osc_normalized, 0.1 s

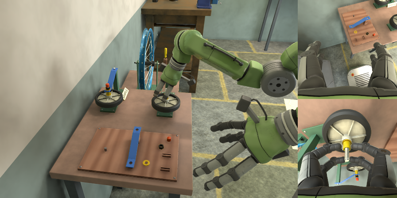R 502 -266 834, 36 -7 -93, 18 98 0, 21, tips 18 -20 131, 18 17 131, -18 12 128, -18 -12 128. L 341 134 957, 69 -17 -70, -28 -96 -5, 126, tips 18 74 147, 18 -74 147, -18 -74 147, -18 74 147. Base. Camera 420 490 1333, 14 -82 -56, -99 -17 -1

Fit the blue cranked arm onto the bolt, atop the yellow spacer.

[0.000, 0.000, 0.000, 0.000, 0.000, 0.000, 0.53, 0.000, 0.000, 0.000, 0.000, 0.000, 0.000, 0.000, 0.000, 0.000, 0.000, 0.000, 0.000, 0.000, 0.000, 0.000, 0.000, 0.000, 0.000, -1.00, 0.000, 0.000, 0.000, 0.000, 0.000, 0.000, 0.000, 0.000, 0.000, 0.000, 0.000, 0.000, 0.000, 0.000, 0.000]
